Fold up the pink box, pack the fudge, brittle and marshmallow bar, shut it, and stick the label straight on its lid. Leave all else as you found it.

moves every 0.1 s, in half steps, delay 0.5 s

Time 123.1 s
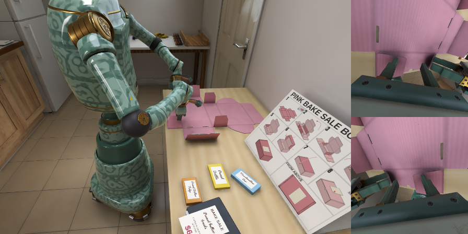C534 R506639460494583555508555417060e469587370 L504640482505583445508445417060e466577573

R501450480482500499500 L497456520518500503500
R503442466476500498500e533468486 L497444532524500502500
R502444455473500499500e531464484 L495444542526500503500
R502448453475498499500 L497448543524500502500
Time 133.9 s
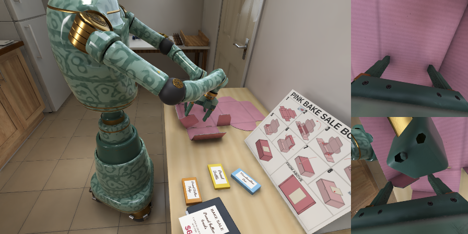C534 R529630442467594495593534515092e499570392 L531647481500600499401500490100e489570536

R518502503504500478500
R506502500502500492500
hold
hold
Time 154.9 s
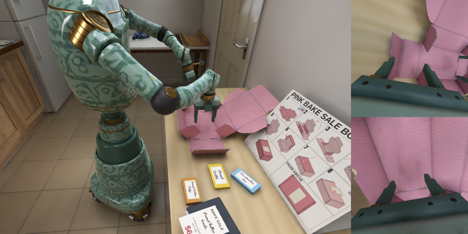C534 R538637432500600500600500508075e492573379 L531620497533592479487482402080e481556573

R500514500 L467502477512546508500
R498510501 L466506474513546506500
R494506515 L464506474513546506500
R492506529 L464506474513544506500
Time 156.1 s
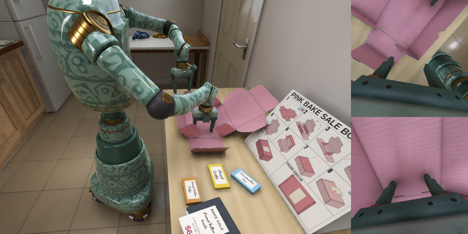C534 R537647436500600499600500508075e490577384 L510617483502599490409497459080e493549557

R494510523
R497514510
hold
R497514503
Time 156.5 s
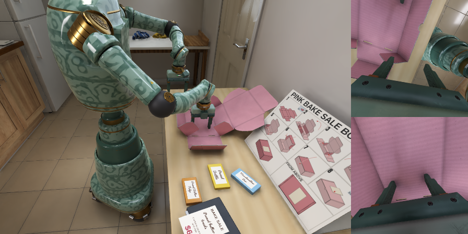C534 R535647443500600500600500509075e491578389 L503619478496600499401496490080e495549548

L502500501
hold
R497512503
R499500502
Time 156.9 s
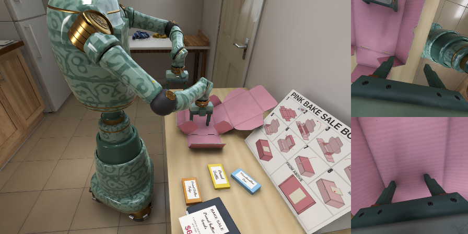C534 R534647446500600499600500510075e492579391 L502619477496600500401496491080e495549548

R503486497 L503502497
R507484483502502499500 L513512481500504500500
R508488469502506499500 L524524465500510500500
R510496457500508500500 L525538463500510500500
R510500455500508500500 L520550472
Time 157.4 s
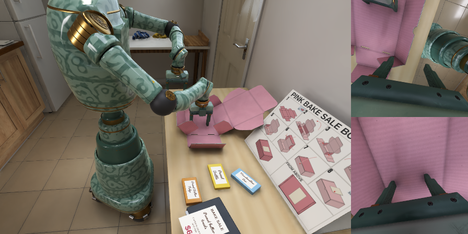C534 R534647447500600499600500510075e492579391 L502619477496600500401496490080e495549548

R506506471500506500500 L512562485499502498500
R502512486 L508566492
R501512496 L514546495
R500512500 L521522498
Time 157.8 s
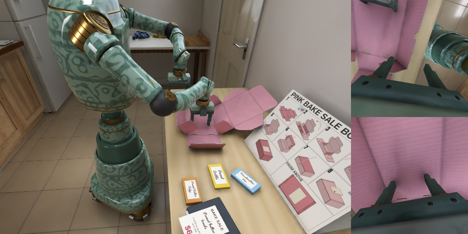C534 R536645440500600500600500506075e491577386 L507624472495600500400495496080e496553541

R500510500 L529502500
R498514499 L537492500
R498516499 L543488501
L547490502
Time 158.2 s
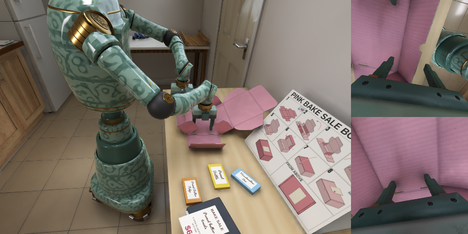C534 R537647436500600500600500504075e490577384 L509636469495600500400495497080e493561536

L543502501
L535516501
L521536499
L510548501
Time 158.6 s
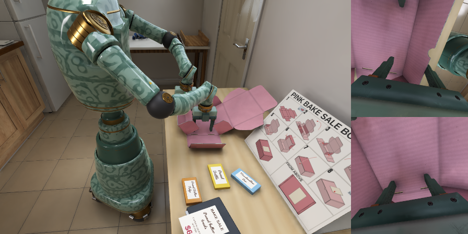C534 R537647436500600500600500504076e490577384 L516636469495600500400495497080e494560534

L504544501
L502534501
L502524499
L502516499
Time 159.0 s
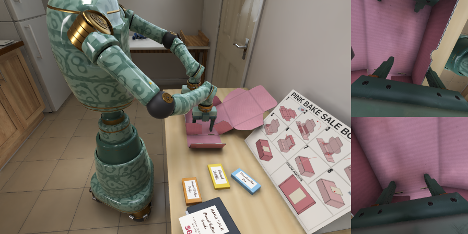C534 R537647436500600500600500504076e490577384 L524637469495600500400495497080e493562530

L502512501
R498510499 L502516501499500502500
R498480499 L502520501
R500446500 L500524500
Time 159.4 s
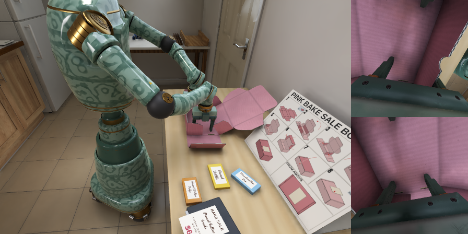C534 R537647436500600500600500504076e490577384 L524646469496600500400496497080e491566527

R502502499500500500500 L502502499500500500500
hold
hold
hold
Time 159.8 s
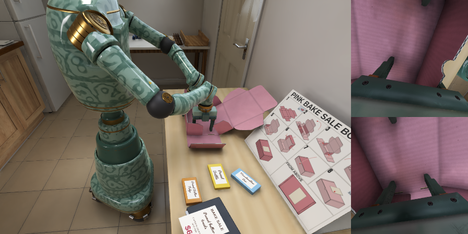C534 R537647436500600500600500504075e490577383 L525647469497600500400497497079e491566527

hold
R500500500500500500517
L498502499500500506500
L498502499500500508500
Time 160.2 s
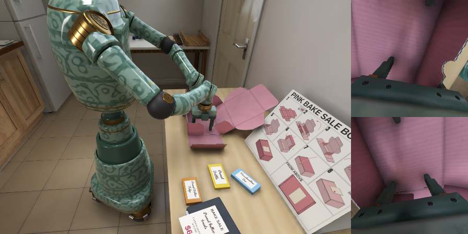C534 R537646436500600500600500504075e490577383 L525647469499600500400499497080e491566527

L498506501
R502494501500500500483 L498510501
R504462501 L498512501
R511430499500502500508 L498514501
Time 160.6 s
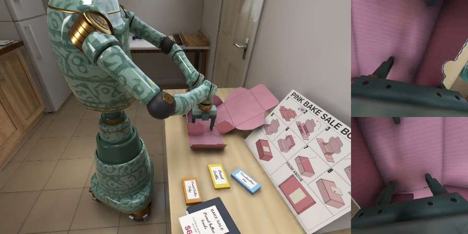C534 R537645436500600500600500504092e490577383 L525647469499600500400499497080e491566527

R525420492
R537422485 L498514501
R556428476
R570438469
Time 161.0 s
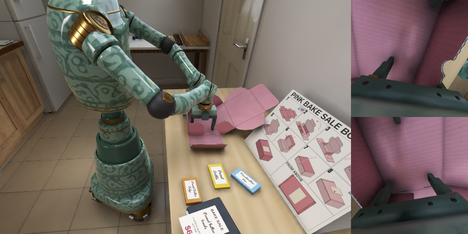C534 R537644436500600500600500504075e491576382 L525647469497600500400497497080e491566526

R572460472
R565484474
R548504484
R529514491
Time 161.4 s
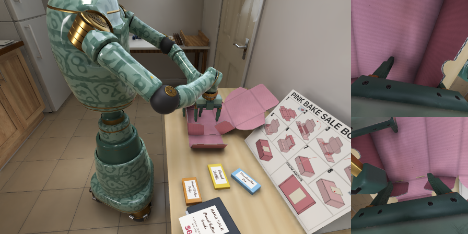C534 R543626434501600500600499503092e496567380 L525647469498600500400498497080e491566526

R514514495
hold
hold
hold
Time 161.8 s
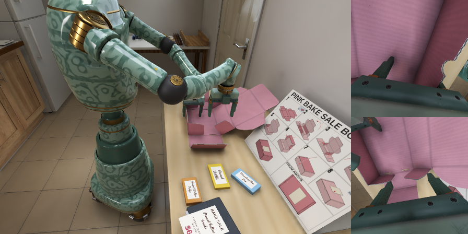C534 R557619428500600500600500503092e501562385 L525647469498600500400498497080e491566527

R500518500
R500532500
R500538500
R496534499
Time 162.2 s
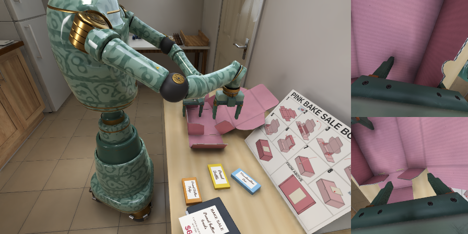C534 R560621427500600500600500503092e501563386 L525647469498600500400498497080e491566527

R485522500
R480508499500500500497
R478498498
R478494498499500502497
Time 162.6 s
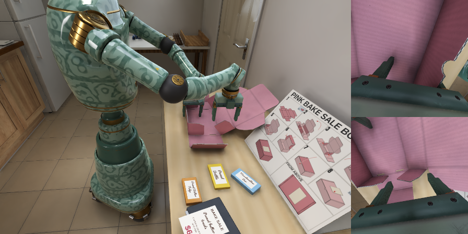C534 R560625427500600500600500503092e500565388 L525647469498600500400498497080e491566527

R475494499
R471494500501500502496
R469496500
R469500498
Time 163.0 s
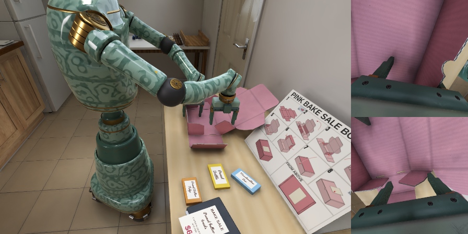C534 R555629427501600500600499503089e498567384 L525647469498600500400498496080e491566527

R467504499499500502500
R465506499
R467510499
R469514500499500502497
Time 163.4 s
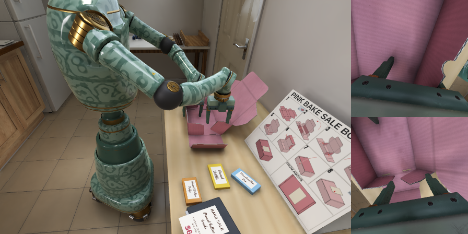C534 R550627427501600500600499503082e496567379 L525647469498600500400498496080e491566527

R481514501
R493514502
R496516507
R495518511501500502505
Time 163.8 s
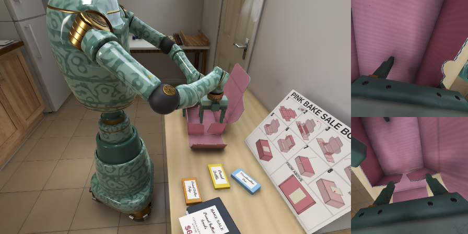C534 R543627427501600500600499503082e493568375 L525647469498600500400498496080e491566527

R496518514
R499518512499500502505
R498518514
R501520513
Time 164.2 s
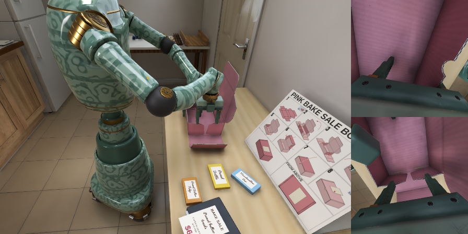C534 R540628428501600500600499503079e492568374 L525647469498600500400498496080e491566526

R500522508
R499522502
R500524500
R501526498
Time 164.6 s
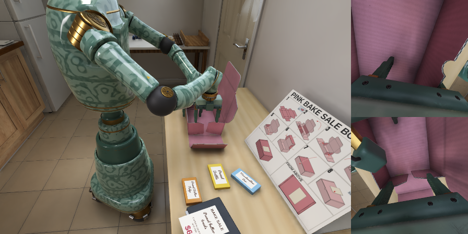C534 R539628431501600500600499503088e493569376 L525647469498600500400498496080e491566526

hold
hold
R500524494501500504495
R500524492501500504490
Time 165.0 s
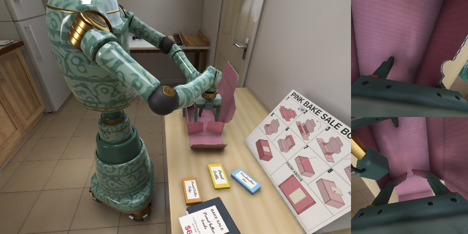C534 R539628432501600500600499503088e493569377 L525647469498600500400498496080e491566526

R501522488
R502518486 L498512501
R501518488 L498498501
L498478501
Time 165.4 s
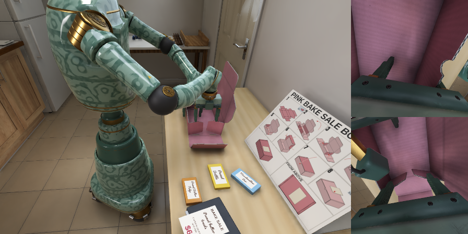C534 R539628432501600500600499503088e493569377 L525647469498600500400498497080e491566526

R502518492498502501500 L500444500
L502418499
L502412499
L502418501
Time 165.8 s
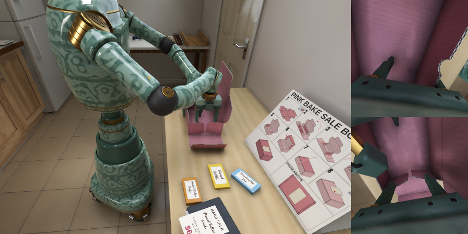C534 R539629431501600501600499504077e493569376 L525646469497600500400497497080e491566527

L505440505500490500500
L510464509497476497460
L513484512495462495460
L516494517496452493465
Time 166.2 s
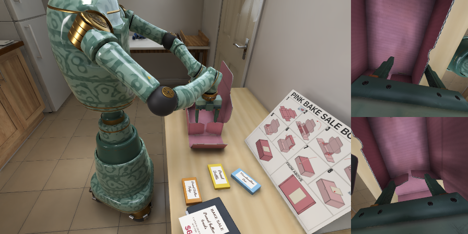C534 R539629431501600500600499503077e493569376 L525631469496600500400496496080e495558531

L518498519494448492500
L519498522492448492500
L519500522494448492500
L519500522494448490500
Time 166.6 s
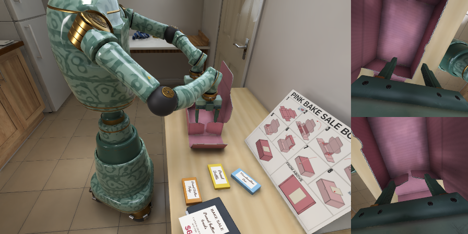C534 R539629431501600500600499503077e493569376 L527622472500600497403499474040e496553537

L519498522494448490500
L519498522494448492500
L519500522494446492500
L518500524494446490500
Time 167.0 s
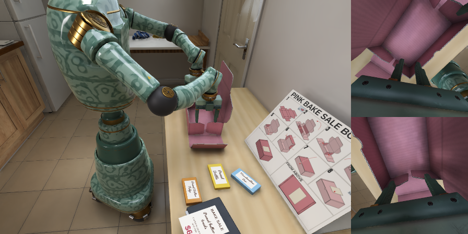C534 R539629431501600500600499503077e492569376 L530621476508599493418503442030e496552544

L518500524494448490500
L518500524494448490500
L517500521494448490500
L515504521494450492500e500496506
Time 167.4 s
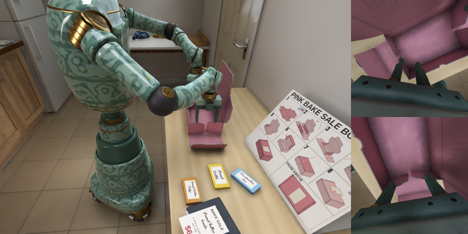C534 R539629431501600500600499503077e493569376 L534621481518598494449504414030e495551549

L511516513495468495500e499502502
L507526506499486498500
hold
L502506501
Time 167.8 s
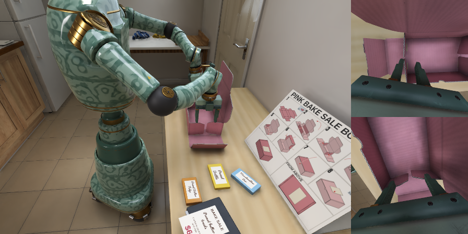C534 R539629431501600500600499503077e493569376 L538620487527596498487502401030e494551552

hold
hold
hold
hold
